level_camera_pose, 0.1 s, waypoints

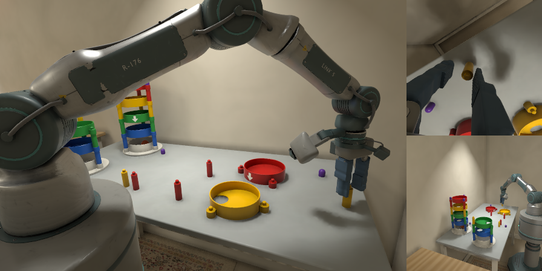R 369 345 555, 0 100 0, -95 0 -33, 42. Base. Camera 397, -2 28 96, 100 6 0
R592586389500600500405500467042 B500500500

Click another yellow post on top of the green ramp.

R593589389500600500406500466042 B500501500
